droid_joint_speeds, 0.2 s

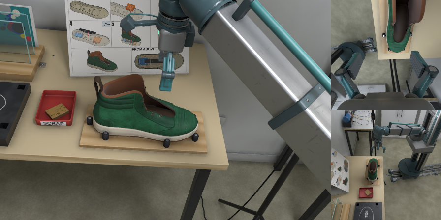R joints -34 111 173 178 0 -110 -46, 677 428 1057, 1 1 -100, 99 -17 1, 96. Torso joints 502. Camera 117 595 1509, 68 -22 -69, -20 -97 12

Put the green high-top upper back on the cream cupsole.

done
